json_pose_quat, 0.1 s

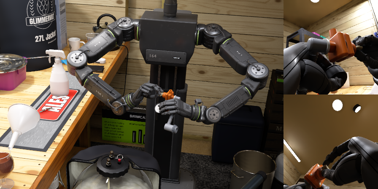R 459 12 1090, 36 93 2, -6 0 100, 0, tips 14 34 104, 20 49 105, 2 43 104, -8 34 48, -18 34 43. L 508 28 1051, -5 -95 -32, -50 31 -81, 13, tips 17 -24 104, 16 -51 106, 3 -49 103, -10 -46 102, -23 -47 92. Camera 1878 141 1762, -89 -13 -43, -16 99 3
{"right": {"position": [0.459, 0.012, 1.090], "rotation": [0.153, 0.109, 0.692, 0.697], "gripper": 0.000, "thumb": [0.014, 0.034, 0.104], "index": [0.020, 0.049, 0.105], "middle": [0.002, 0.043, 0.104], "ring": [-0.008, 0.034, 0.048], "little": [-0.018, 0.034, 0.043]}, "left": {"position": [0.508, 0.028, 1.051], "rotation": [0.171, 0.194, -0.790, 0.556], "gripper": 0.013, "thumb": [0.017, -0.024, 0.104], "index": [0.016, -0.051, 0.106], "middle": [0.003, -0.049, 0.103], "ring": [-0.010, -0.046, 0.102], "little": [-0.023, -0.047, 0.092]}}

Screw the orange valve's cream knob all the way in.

{"right": {"position": [0.459, 0.012, 1.089], "rotation": [0.367, -0.119, 0.689, 0.614], "thumb": [0.016, 0.057, 0.092], "index": [0.018, 0.038, 0.100], "middle": [0.004, 0.032, 0.098]}, "left": {"position": [0.508, 0.028, 1.052], "rotation": [0.170, 0.195, -0.790, 0.556], "gripper": 0.001, "thumb": [0.017, -0.059, 0.087], "index": [0.017, -0.029, 0.095], "middle": [0.003, -0.048, 0.104], "ring": [-0.010, -0.042, 0.100], "little": [-0.023, -0.048, 0.092]}}
